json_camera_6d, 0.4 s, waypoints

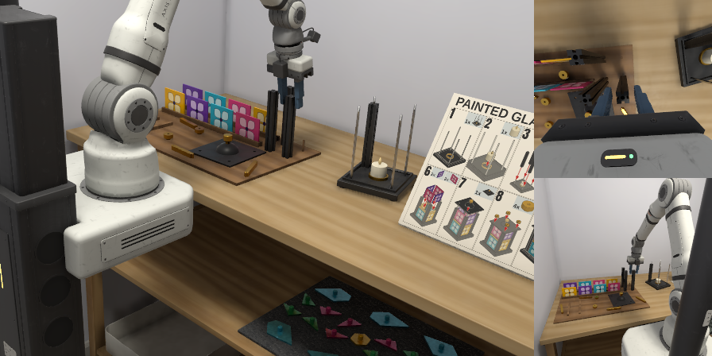R 61 -193 1654, 6 86 50, 74 30 -60, 39. Base. Camera 626, 6 -92 -39
{"arm": {"position": [0.061, -0.193, 1.654], "rotation": [0.670, -0.410, 0.619, 0.740, 0.300, -0.602], "gripper": 0.039}, "base": [0.000, 0.000, 0.000]}

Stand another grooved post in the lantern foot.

{"arm": {"position": [0.061, -0.193, 1.654], "rotation": [0.670, -0.411, 0.618, 0.740, 0.300, -0.602], "gripper": 0.010}, "base": [0.000, 0.000, 0.000]}
